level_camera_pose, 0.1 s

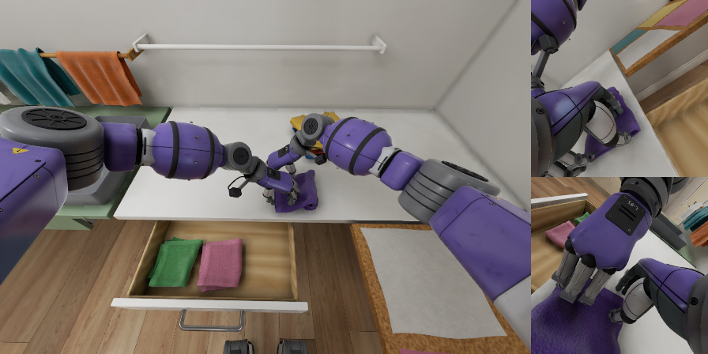R 51 519 399, 9 100 0, -100 9 0, 39, tips 15 20 125, 21 73 125, 4 74 126, -12 74 121. L 49 519 314, 11 99 0, -99 11 0, 38, tips 16 -20 124, 21 -73 125, 4 -74 125, -13 -74 121. Base. Head 0 52. Camera 1355, 0 78 62, 100 0 0
R513630350509600500400509500039t500500500i500500500m500500500r500500500 L512630329511599500401511500038t500500500i500500500m500500500r500500500 B500500500 E500500

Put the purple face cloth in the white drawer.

R512631349509600500400509500039i500501500 L511631329512599500401512500038m500499499
